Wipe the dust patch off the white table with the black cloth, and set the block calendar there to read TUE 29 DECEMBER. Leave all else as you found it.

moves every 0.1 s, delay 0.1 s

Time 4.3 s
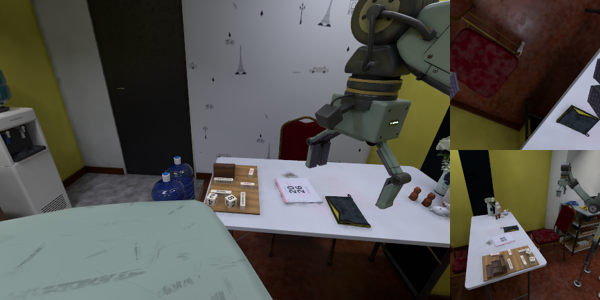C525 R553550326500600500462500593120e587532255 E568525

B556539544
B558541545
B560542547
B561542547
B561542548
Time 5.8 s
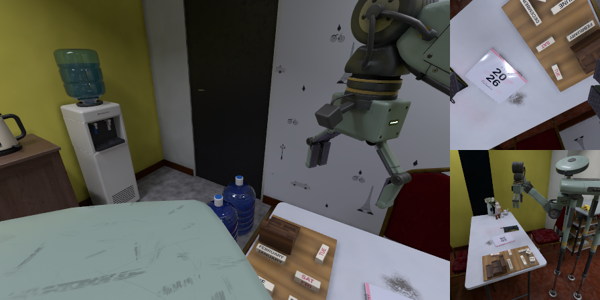C525 R553550326500600500462500593120e588531257 E568525

B520513515
B513509510
B506504505
hold
hold
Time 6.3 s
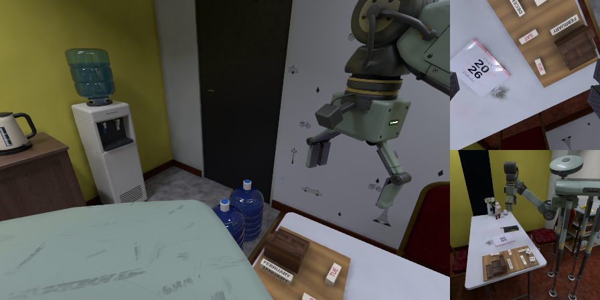C525 R553550326500600500462500593120e587531254 E568525

hold
hold
hold
hold
E496503
E476516
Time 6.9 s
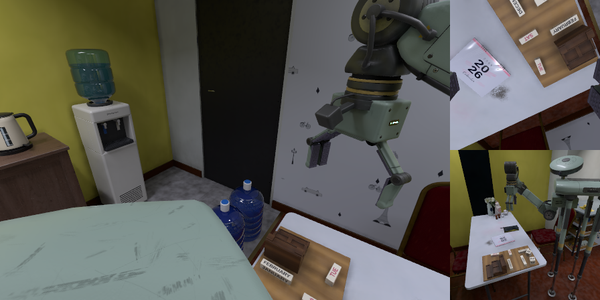C525 R552550326500600500462500593120e587531255 E568525

E444538
E412560
E392573
E393573
E413560
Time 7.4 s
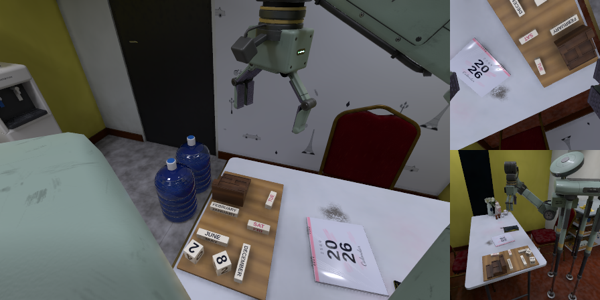C541 R508543341500600500428500570120e569525290 E544541

E446537
hold
hold
hold
hold
